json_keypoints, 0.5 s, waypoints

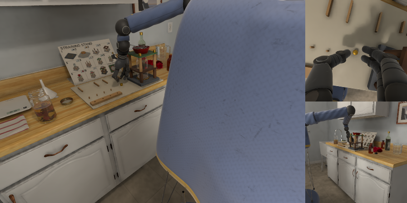R 832 -128 983, 38 -3 -93, 19 -98 11, 30, tips 0 -27 176, 15 26 178, -15 26 178. Base. Camera -110 419 1426, 64 -57 -52, -68 -73 -2
{"arm": {"points": [786.5, -123.7, 1094.1, 826.9, -103.1, 980.2, 836.4, -152.3, 985.8], "thumb": [0.0, -26.9, 176.1], "index": [15.2, 25.9, 178.3], "middle": [-15.2, 26.0, 178.2]}, "base": [0.0, 0.0, 0.000]}

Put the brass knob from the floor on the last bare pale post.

{"arm": {"points": [832.3, -122.4, 1093.1, 832.3, -101.1, 972.4, 839.3, -150.9, 974.1], "thumb": [0.0, -27.3, 176.2], "index": [15.2, 26.2, 177.8], "middle": [-15.2, 26.0, 178.1]}, "base": [0.0, 0.1, 0.000]}
